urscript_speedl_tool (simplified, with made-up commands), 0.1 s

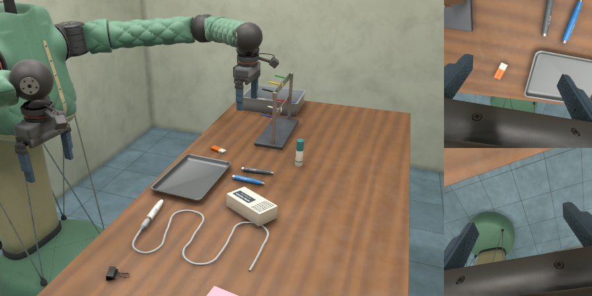R -411 491 895, 0 100 0, -44 0 -90, 110. L 78 502 1346, 0 100 0, -44 0 -90, 110. Camera 1530, 0 45 89, 100 1 0

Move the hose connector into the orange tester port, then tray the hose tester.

right: speedl(in_tool([0.001, -0.001, -0.004, 0.01, 0.00, 0.00]), a=5)
right: rq_move(32)
left: speedl(in_tool([0.004, 0.002, 0.002, 0.00, 0.00, 0.00]), a=5)
left: rq_move(35)
